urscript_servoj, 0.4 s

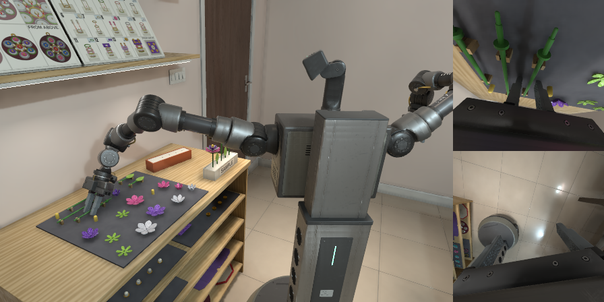R joints -5 128 3 117 -68 32 126, 361 -520 184, 0 0 -100, 0 -100 0, 110. L joints 18 111 -77 73 -62 7 -144, -8 872 22, -51 26 -82, -46 -89 0, 26. Torso joints 600. Base. Camera -932 370 654, 92 -1 -38, -1 -100 1
servoj([-0.0860, 2.2299, 0.0597, 2.0489, -1.1915, 0.5517, 2.2076]) # right
rq_move(0) # right
servoj([0.3161, 1.9320, -1.3398, 1.2698, -1.0740, 0.1242, -2.5109]) # left
rq_move(195) # left
set_torso([0.600])
set_base([0.000, 0.000, 0.0000])

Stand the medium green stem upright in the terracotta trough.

servoj([0.3148, 1.9302, -1.3372, 1.2673, -1.0793, 0.1269, -2.5056]) # left
rq_move(255) # left
set_base([0.000, 0.000, -0.0002])
